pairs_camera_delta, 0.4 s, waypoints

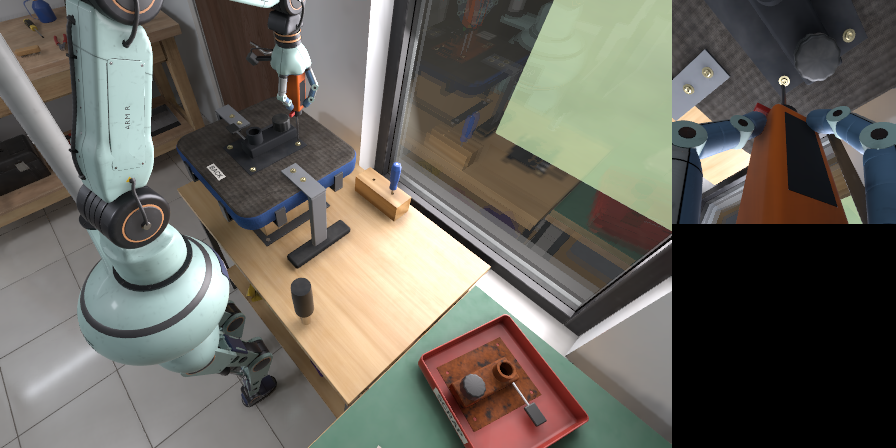R -108 -324 920, 0 61 79, 43 -71 55, 37, tips 0 -24 144, 24 16 146, -28 5 145. Base. Camera 916, 0 -61 -79

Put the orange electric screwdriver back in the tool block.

position x=+20 y=-16 z=-10 rotation rx=-0.1 ry=+0.9 rz=+1.0 grip=-15 thumb thumb_x=+1 thumb_y=+19 thumb_z=-10 index index_x=-31 index_y=-18 index_z=-19 middle middle_x=+34 middle_y=-10 middle_z=-19 | base forward=+0 left=+0 turn_left=+0.0
